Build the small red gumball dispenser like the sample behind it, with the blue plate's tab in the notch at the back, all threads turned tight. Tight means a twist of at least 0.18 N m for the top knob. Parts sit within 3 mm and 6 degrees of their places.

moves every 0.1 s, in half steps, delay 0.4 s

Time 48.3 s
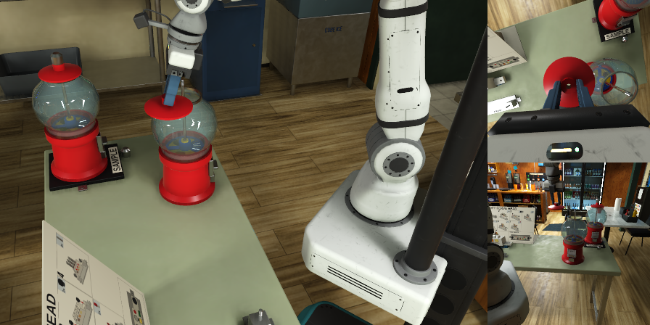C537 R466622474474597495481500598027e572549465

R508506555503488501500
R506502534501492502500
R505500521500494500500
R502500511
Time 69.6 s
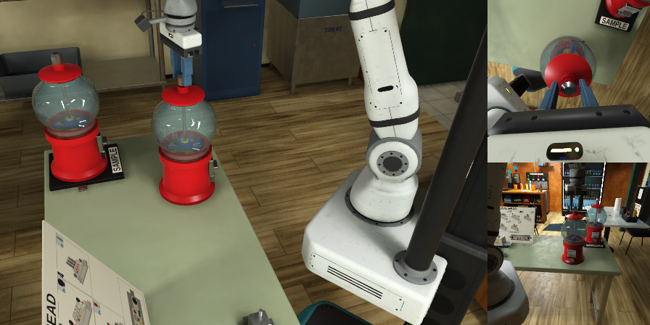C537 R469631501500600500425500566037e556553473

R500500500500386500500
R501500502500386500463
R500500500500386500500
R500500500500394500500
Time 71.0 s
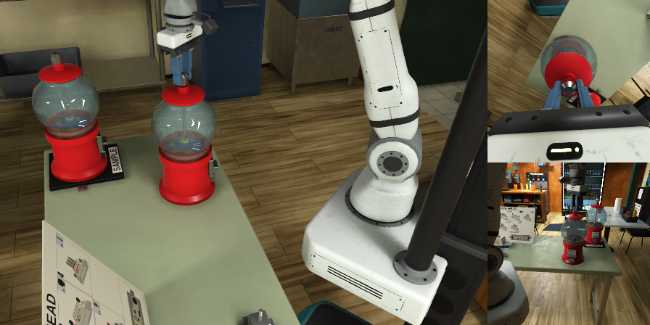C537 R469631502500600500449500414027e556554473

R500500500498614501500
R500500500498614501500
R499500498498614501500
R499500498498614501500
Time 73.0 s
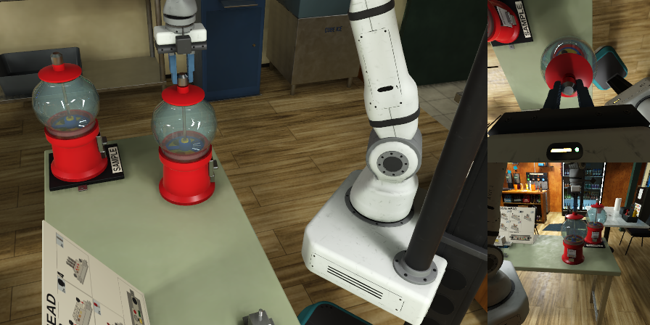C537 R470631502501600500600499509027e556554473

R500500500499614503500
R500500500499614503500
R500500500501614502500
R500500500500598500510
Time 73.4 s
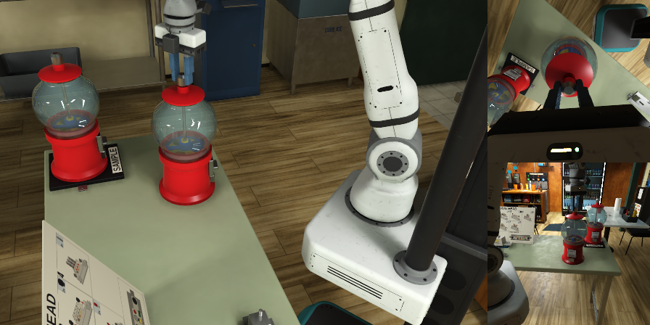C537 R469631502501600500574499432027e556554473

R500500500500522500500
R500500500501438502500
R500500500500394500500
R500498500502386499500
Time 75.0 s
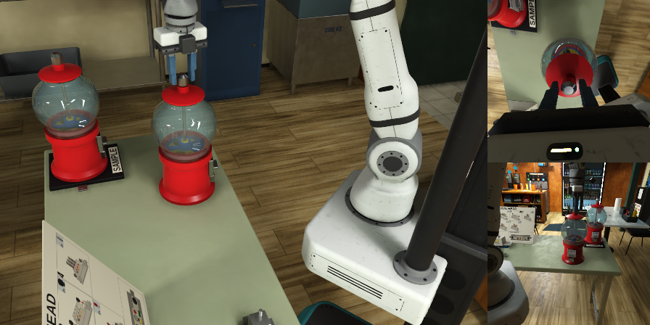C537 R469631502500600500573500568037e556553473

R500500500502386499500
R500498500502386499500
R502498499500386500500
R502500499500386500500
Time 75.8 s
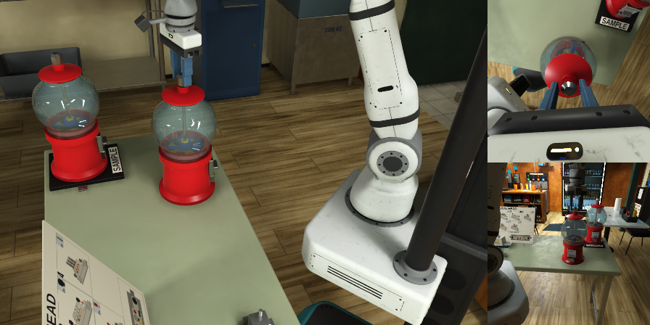C537 R469631501500600500425500566037e556553473

R500498500500388500500
R500500500502386499463
R500500500501386502500
R500500500500394500500
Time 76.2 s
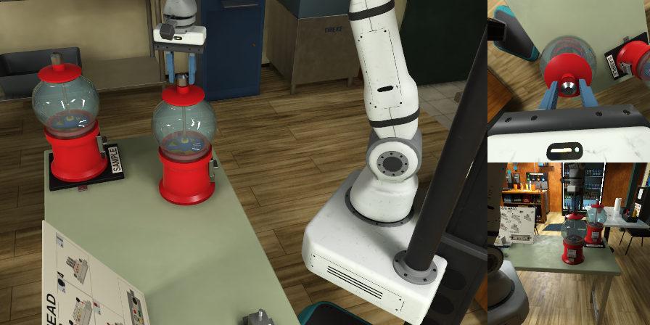C537 R469631502500600500401500489037e556554473

R501498502500432500500
hold
hold
hold
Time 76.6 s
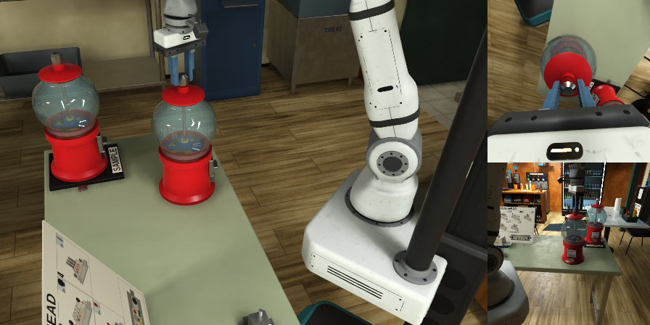C537 R470631502500600500440500420027e556554473

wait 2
R500498500500546500500
R500500500500592500500
R500500500500612500500
R500500500500614500500
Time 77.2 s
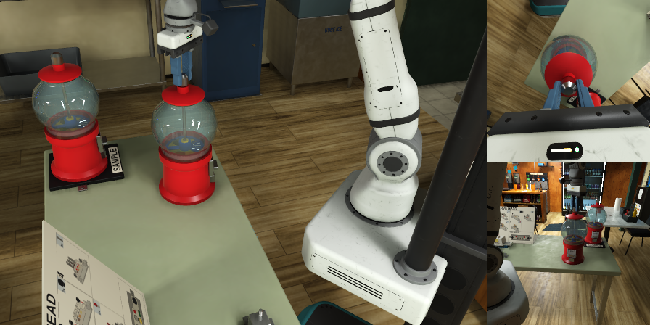C537 R470631502500600500449500414027e556554473

R500500500500614500500
R500498500498614501500
R500498500498614501500
R500500500498614501500
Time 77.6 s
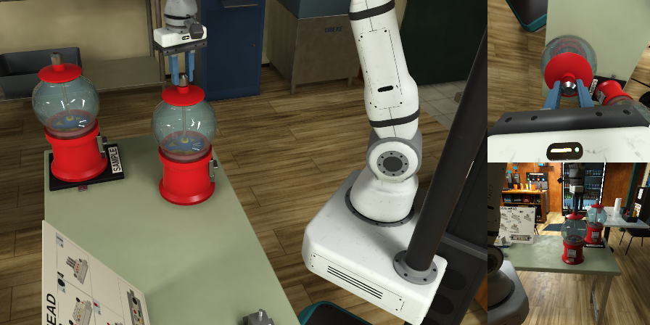C537 R470631502500600500408500461027e556554473

R500500500501614502500
R500500500500614500500
R500500500498614501500
R500500500499614503500
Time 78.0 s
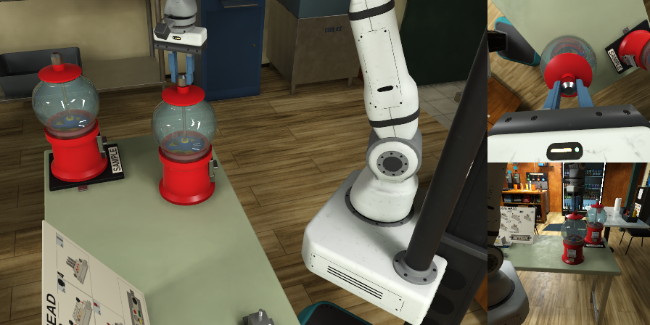C537 R469631502500600500410501543027e556554473

R500500500500614500500
R500500500500614500500
R500500500498614501500
R500500500498612501500
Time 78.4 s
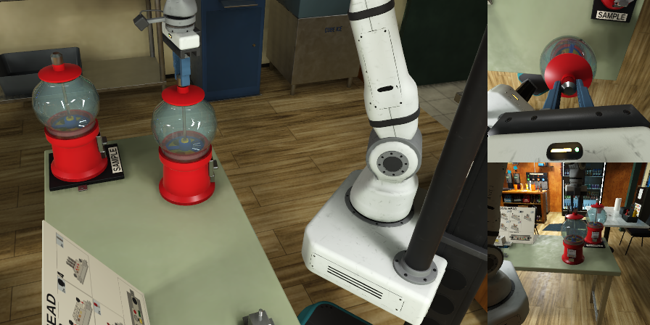C537 R469631502500600500471500596027e556553473

R500500500498612501500
R500498500498614501500
R500498500498614501500
R500500500499614503500
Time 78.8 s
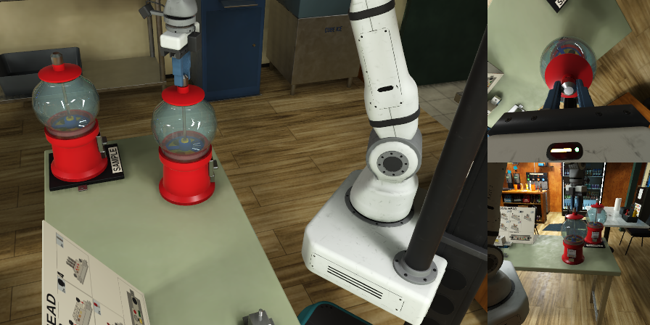C537 R469631502500600500552500586027e556554473

R499500498499614503500
R499500498499614503500
R499500498499614503500
R499500498499614503500
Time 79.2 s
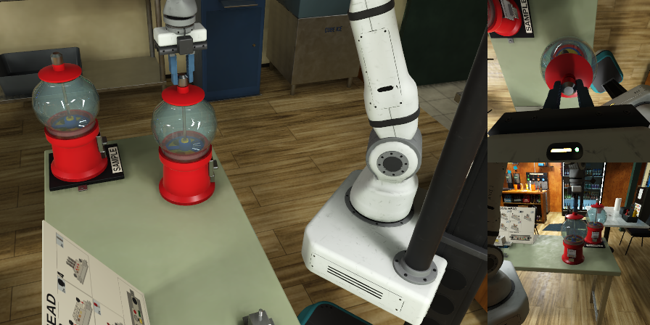C537 R470631502501600500598499520027e556554473

R500500500499614503500
R500500500499614503500
R500500500499614503500
R500500500501598502510
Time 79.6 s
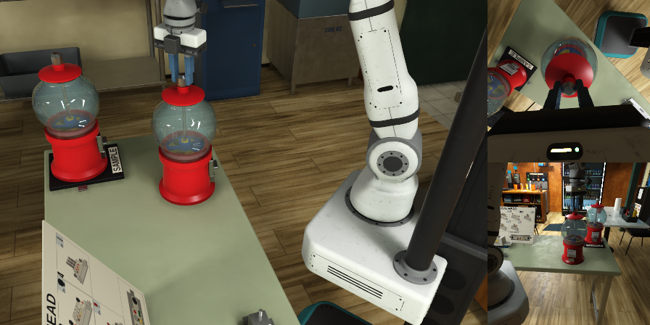C537 R470631502501600500580499440027e555554473

R500500500500522500500
R500498500500438500500
R500498500503394501500
R500500500503386501500
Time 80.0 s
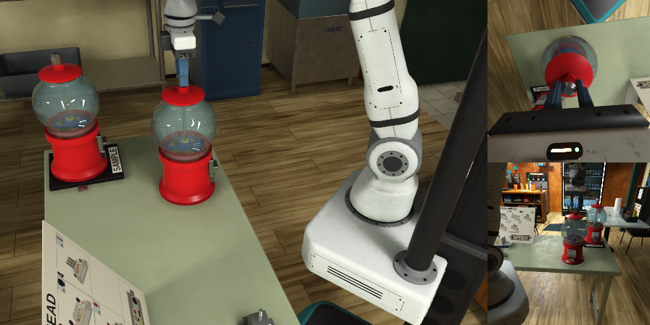C537 R470631502500600500511500401027e556554473

R500500500502386499500
R500500500499386498500
R500500500500386500500
R500500500500388500500
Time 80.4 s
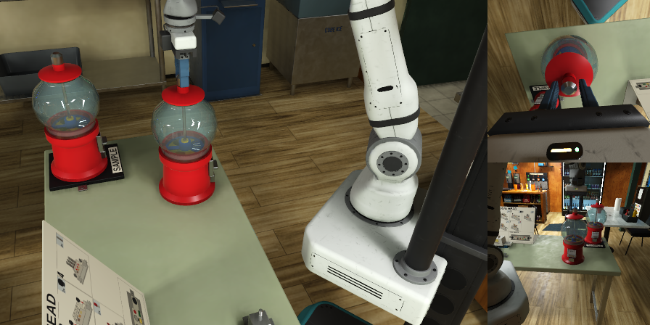C537 R469631502500600500551500414037e556553473

R502498499502386499500
R500500500502386499500
R500500500502386499500
R500500500500386500500
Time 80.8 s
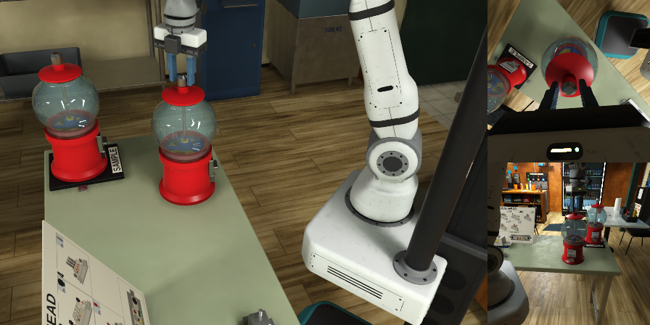C537 R469631502500600500598500480037e556553473

R500500500500386500500
R500500500502388499500
R500500500502388499500
R500500500502386499500
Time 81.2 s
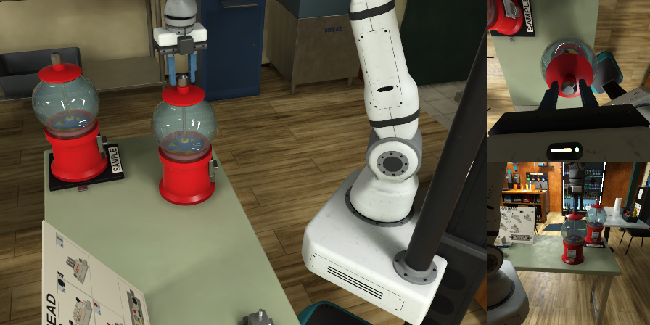C537 R469631502500600500580500560037e556553473

R500498500500386500500
R502498499500386500500
R502500499502386499500
R500500500502386499500
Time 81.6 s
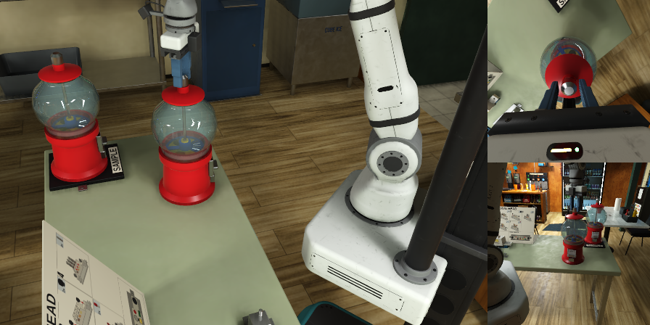C537 R469631501500600500510500599037e556554473

R500500500502386499500
R500500500500386500500
R500500500500386500500
R500500500500388500500
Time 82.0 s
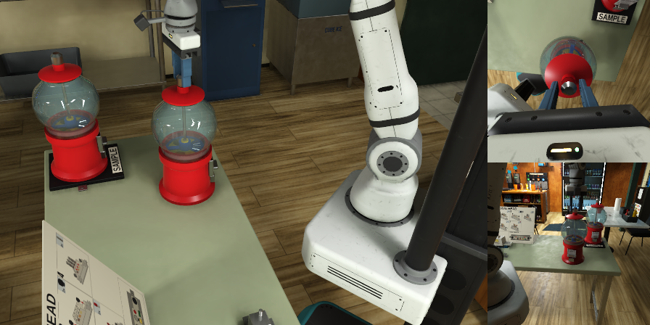C537 R469631501500600500433500574037e556554473

R500500500502388499500
R500498500502386499463
R500498500500386500500
R500500500500394500500
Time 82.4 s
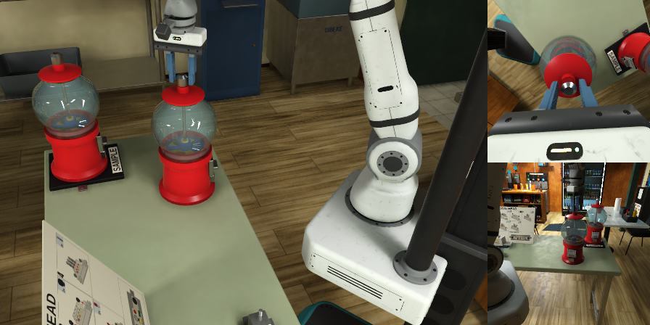C537 R469631501500600500400500500037e556554473

R501500502500432500500
hold
hold
hold
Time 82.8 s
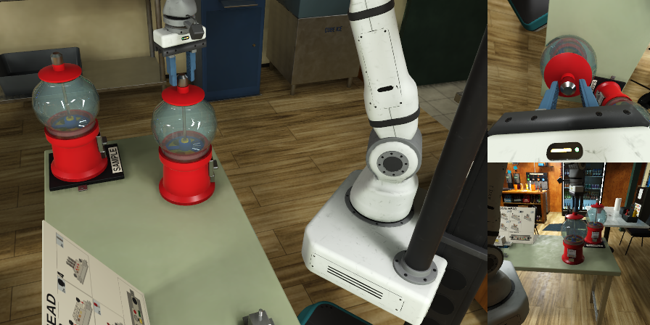C537 R469631501500600500433500426031e556554473

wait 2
R500500500500546500500
R500500500500592500500
R500500500499612503500
R500500500499614503500
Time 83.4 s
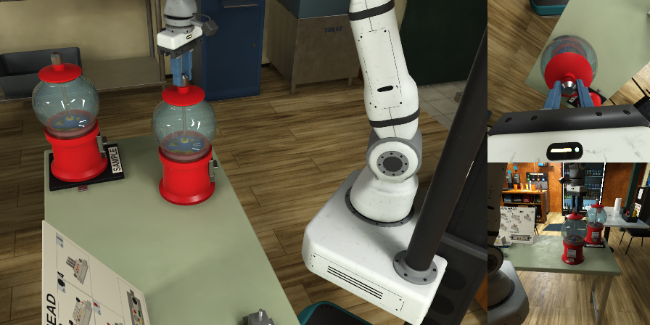C537 R469631502500600500449500414027e556554473

R499500498498614501500
R499500498498614501500
R499500498498614501500
R499500498498614501500
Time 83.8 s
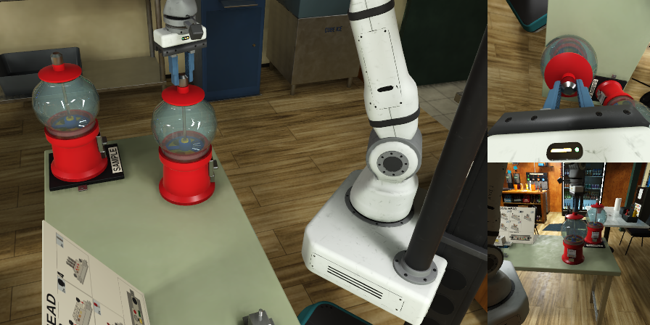C537 R469631502500600500408500462027e556554473

R499500498499614503500
R499500498499614503500
R499500498499612503500
R499500498498612501500
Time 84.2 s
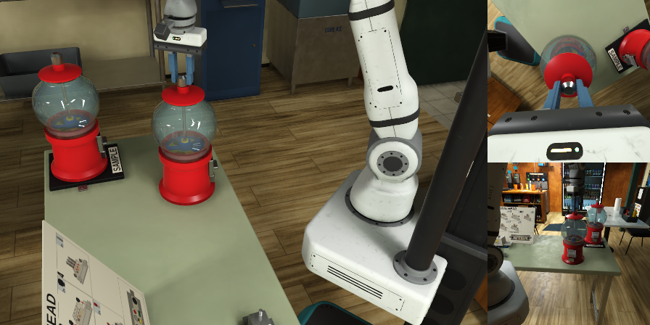C537 R470631502501600500410501543027e556554473

R499500498500614500500
R499500498500614500500
R500500500498614501500
R500500500498614501500
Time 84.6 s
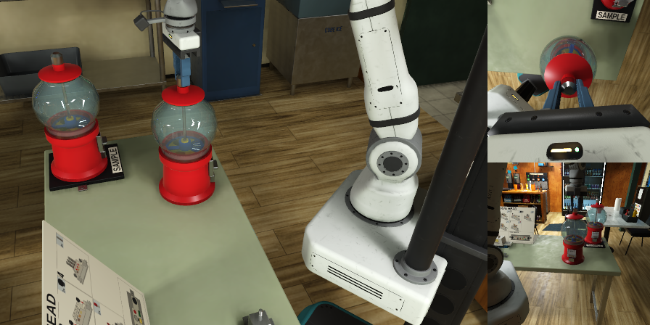C537 R470631502500600500471500596027e556554473

R500500500498614501500
R500500500498614501500
R500500500499614503500
R500500500499614503500
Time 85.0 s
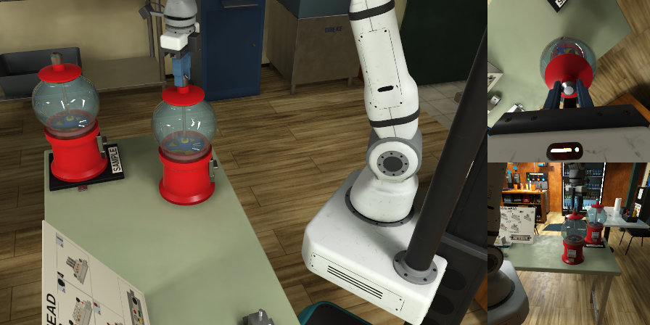C537 R470631502500600500551500586027e556554473

R500500500499614503500
R500500500499614503500
R500500500499614503500
R500500500499614503500
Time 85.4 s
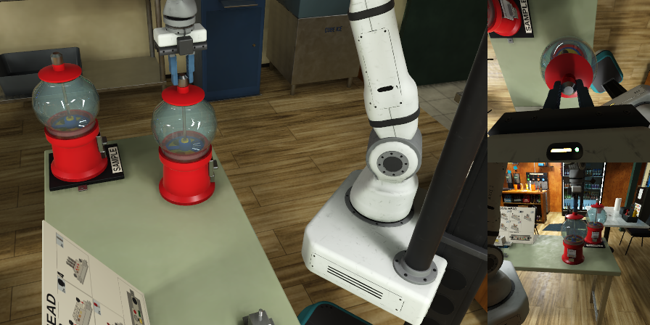C537 R470631502501600501598499519027e556554473

R500500500499614503500
R500500500499614503500
R500500500501614502500
R500500500501598502510
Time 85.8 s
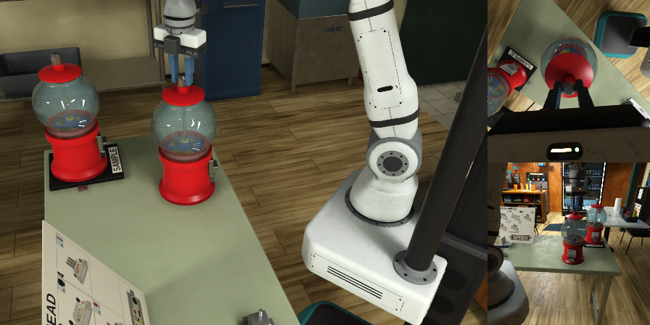C537 R469631502501600500580499440027e555554473

R500500500501522502500
R500500500500438500500
R500500500502396499500
R500500500502390499500
